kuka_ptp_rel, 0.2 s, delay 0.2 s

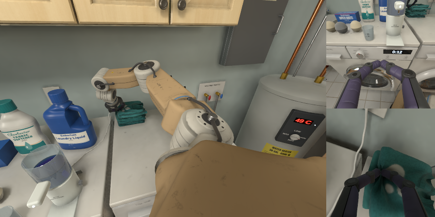R joints 107 56 -118 66 -69 -26 -130, 488 -667 79, 27 -60 -76, -71 -66 27, 0, tips 0 -8 145, 0 8 144. L joints 7 26 -28 138 -46 -43 142, 338 31 61, 54 -73 -41, -81 -59 0, 0, tips 0 7 145, 0 -7 147. Torso joints 458. Base. Head -75 32. Camera 48 -88 500, 23 -82 -52, -96 -27 0

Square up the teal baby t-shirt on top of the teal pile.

R: PTP_REL {A1 0.06, A2 -0.26, A3 0.03, A4 -0.43, A5 -0.05, A6 0.17, A7 -0.18}
